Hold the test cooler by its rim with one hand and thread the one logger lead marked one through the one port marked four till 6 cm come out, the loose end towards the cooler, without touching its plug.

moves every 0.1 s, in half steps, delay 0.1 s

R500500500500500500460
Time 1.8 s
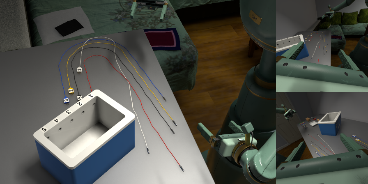C545 R507758605479525405403502522110e580711638 L556753464459521589589532534110e623707461

R499504490508498500460
R497508476523494500460
R497512468534490501470
R497512468535490500500
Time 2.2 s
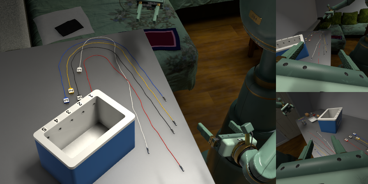C545 R507759601482535408402500519042e581711638 L556754464459521589589532534110e623707461

R495512470535490500500
R495512470534492501500
R495510470534492501500
R498510471534490501500e492502494
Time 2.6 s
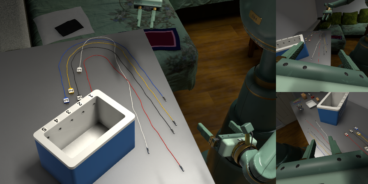C545 R506762594489559420401496511040e582711638 L556754464459521589589532534110e623707461

R496510472535490500500e486502489
R496510472535490500500
R496510474534490501500
R495510474534490501500
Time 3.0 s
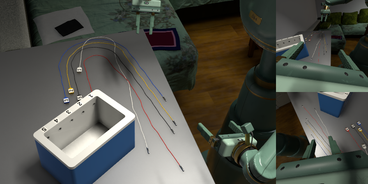C545 R505765588495578438400494502040e578711637 L556754464459521589589532534110e623707461

R495508474534492501500
R496508474534492501500
R496508474535490500500
R495506474535490500500
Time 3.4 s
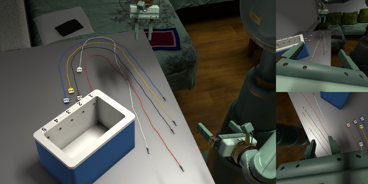C545 R504767582498591460400495493040e572711633 L556754464459521589589532534110e623707461

R495506474534490501500
R494508473534490501500
R494506473535490500500
R496504472535490500500
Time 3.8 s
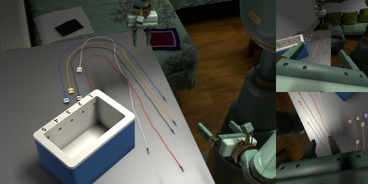C545 R502769576500599485401498484040e564710625 L556754464459521589589532534110e623707461

R496502478525494501500
R497500490511498501500
hold
hold
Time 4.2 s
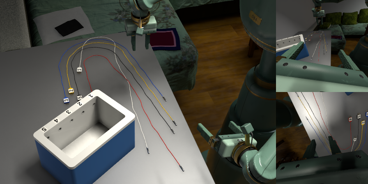C545 R501769573500600500402500481040e559710616 L556754464459521589589532534110e623707461

hold
L500498500
R502498499e504508499 Le507510502
Re504516499 Le514520504
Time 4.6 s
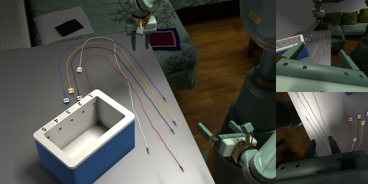C545 R501769573500600500402500480040e559710616 L556753464459521589589532534110e623707461

Re500522500 L502498499e516530506
Re498526501 Le518534505
R500498500e498530501 Le520540504
Re496534501 Le521542502
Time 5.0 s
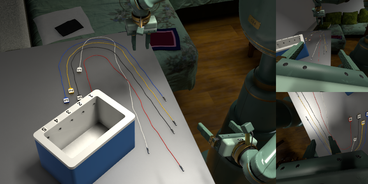C545 R501769573500600500402500480040e559714616 L556753464459521589589532534110e626713462

Re496536499 Le521544500
Re495538497 Le520544498
Re495538497 Le518544497
Re493538496 Le515542495
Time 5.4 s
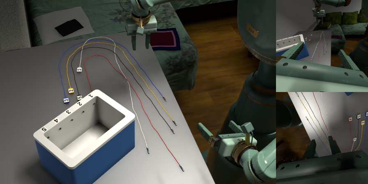C545 R501769573500600500402500481040e559722616 L556753464459521588589532534110e631723462

Re493536496 Le513540494
Re497536490 L500500500e513536494
Re512542463 Le510530493
R500502500e524544441 L500500500e507524494
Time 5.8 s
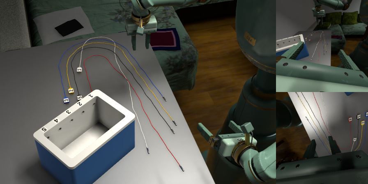C545 R501769573500600500402500480040e558731615 L556753464459521588589532534110e634732461

Re523534443 Le505520496
R502502501e515522458
R502502501e508510477
hold
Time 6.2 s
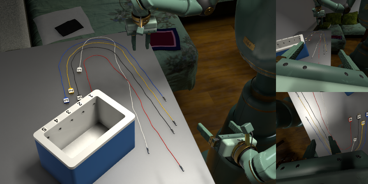C545 R501769573500600500402500481040e562738604 L556753464459521589589532534110e636736460

hold
hold
hold
R501498502e507508481
Re510514464
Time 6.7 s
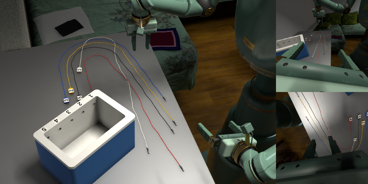C545 R501769573500600500402500481040e562738603 L556753464459521589589532534110e636736460

R501502498e510514464
Re506508477
L500500500
R501498502
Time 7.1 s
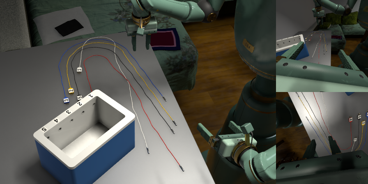C545 R501769572500600500402500480040e564741596 L556753464459521589589532534110e636738459

hold
hold
R495520489488502493500 L468506520489500491460
R487542479475502485500 L437512540478502482460
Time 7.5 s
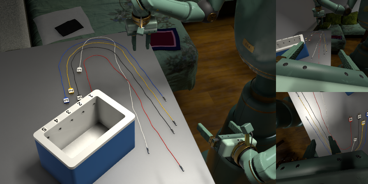C545 R501770572501600499402500481040e564741596 L555754464459522588589531534110e636738459

R481548478468504482500 L422512548473502479460e438496516
R481546478466504483500 L424512545472502477460e434492517
R484544475468504484500 L429512542472502477500e431486514
R486542473469506486500 L430512539473500479500e429480515
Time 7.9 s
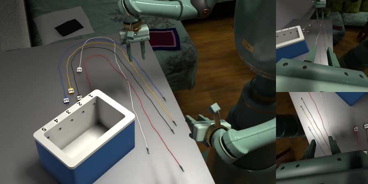C545 R498780567514596476402510482040e559739601 L538757475466546582594522526031e623737462

R484544475468506484500 L428510540473500479500e428476517
R481544478466504485500 L429510542471502479500e422468519
R481544477466504485500 L427512542471502479500
R483540478471504486500 L429510542473500479500
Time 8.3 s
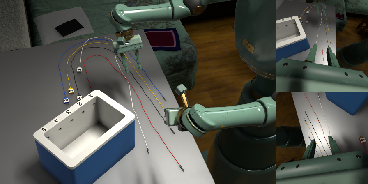C545 R494790562524585454403518482040e552736601 L523759484476566571597511521031e607731466

R492522486483504492500 L428510540472500477500
R499506496494502500500 L434508536473500481500
R500500500 L461504524482500489500
L488500508
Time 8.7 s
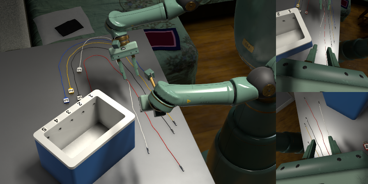C545 R492795559528578444404521482040e546731600 L508761493488581558598500519031e587718473

R502498499
hold
hold
L501502502
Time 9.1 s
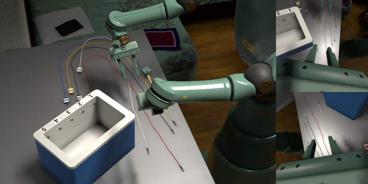C545 R492794559527578444404521482040e546731600 L507762493489582556598500520031e585716474

Re501508502 L502506501e501510502
Re502516501 L502510499e500516500
Re504522501 L500514500e499518498
R500496500e506524500 L500518500e499520498
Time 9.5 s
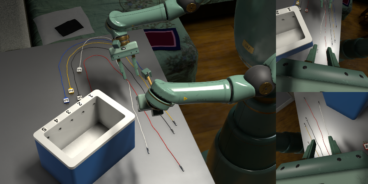C545 R492795559527578444404521482040e546733600 L507763493489582556598500520031e585717474

Re506528498 L500522500e500526500
Re506532498 L502526499e499530498
Re504536501 L502528499e501534498
Re504538501 L500530500e501538498
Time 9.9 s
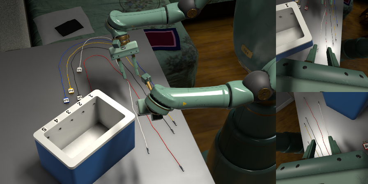C545 R492794559527578444404520482040e548739600 L507769493489582556598500520031e585723474

Re502540499 L501534502e499540498
Re500542500 L501538502e501542496
R502498499499500498500e499544502 L502540499e501546496
Re497544503 L501540498e501546496
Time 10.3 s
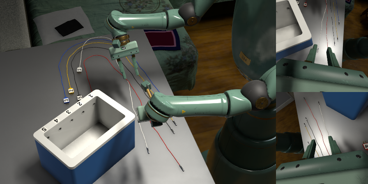C545 R492794559527578444404520482040e549748600 L507777493489582556598500520031e585732473

Re497542505 L500540500e499544496
Re494540508 L500542500e499546496
Re493540512 L500544500e501546496
Re490538515 L500544500e500546494
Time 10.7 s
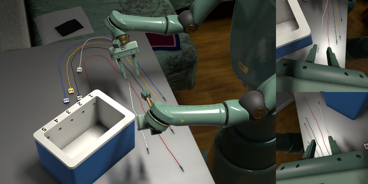C545 R492794559527578444404521482040e548758601 L507787493489582556598500520031e585742472

Re489538520 L500542500e500546494
Re484534532 L502542501e500548494
R500498500e478526554 L502540501e500546494
Re474518566 L500536500e500544492
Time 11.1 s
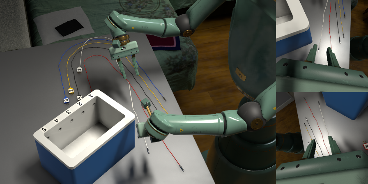C545 R492794559527578444404521482040e546766606 L507797493489582557598500520031e586752471

Re472512567 L500534500e499544490
Re472508560 L500534500e501544489
Re474506554 L502532499e501544489
R502498499e474506545 L502528499e500544487
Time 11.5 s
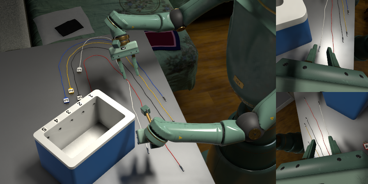C545 R492794559528578444404521482040e540769620 L507805493489582556598500520031e586762469

Re478504538 L500524500e499536488
Re481500528 L500520500e499526488
Re487498520 L500516500e499518490
R500500500 L502514499e500514492
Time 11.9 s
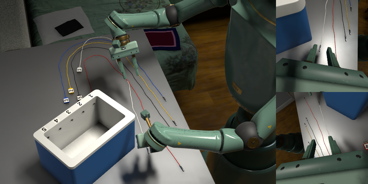C545 R492794559528578444404521482040e535770629 L507810493489582556598500520031e586770466

Re495500510 L502508499e502508491
L502506499e502504491
L501502502e500500494
hold
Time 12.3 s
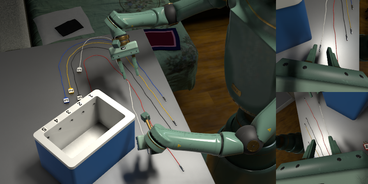C545 R492794559528578444404521482040e534770631 L507812493489582556598500520031e586772464

hold
L501518502500500500489
L500538506498498501500
L498538509
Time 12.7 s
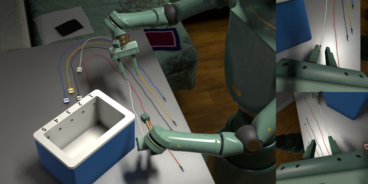C545 R492794559528578444404521482040e534770631 L507814493489582556598500520020e586773464

L500532506
L501528502
L500524500
L500514500
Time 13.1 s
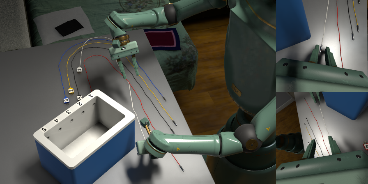C545 R492794559528578444404521482040e534770631 L507822494488582556598500520020e586774467

hold
hold
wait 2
L502502499
L502506499
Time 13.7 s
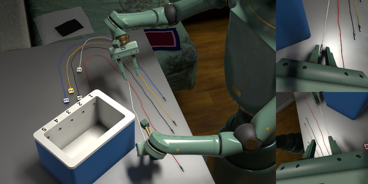C545 R492794559528578444404521482040e534770631 L507823494488582556598500521020e586774467

L500508500
L500506500
L500506500
L502508499
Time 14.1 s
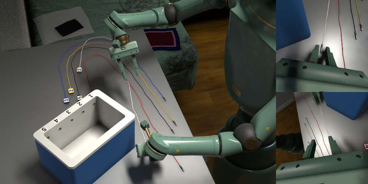C545 R492794559528578444404521482040e534770631 L507824494488582556598500521020e586774468

L502498499
hold
hold
L501500502
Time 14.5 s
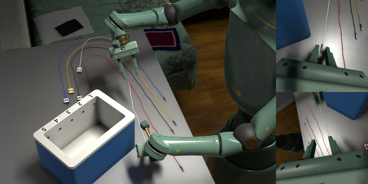C545 R492795559528578444404521482040e534770631 L507824494488582556598500521020e586774467

hold
hold
L502498499500500500480
hold
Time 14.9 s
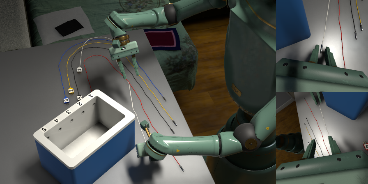C545 R492794559528578444404521482040e534770631 L507824494488582556598500521020e586774468

L500500500
L500500500
hold
hold
L507472504492504507500
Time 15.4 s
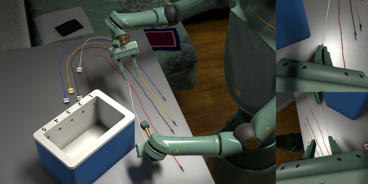C545 R492795559528578444404521482040e534770631 L507824494488582556598500521004e586774468

L515446508483508513500
L520438511479510514500
L517436514479512514500
L508440521479512514500
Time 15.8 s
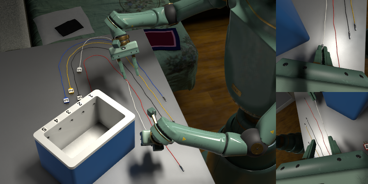C545 R492794559528578444404521482040e534770631 L510813496482587546598512514004e590777464

L500442529478514517500
L489446541476514518500
R501498498 L479450550475514520500
R502498479e490492495 L470454555473514521500
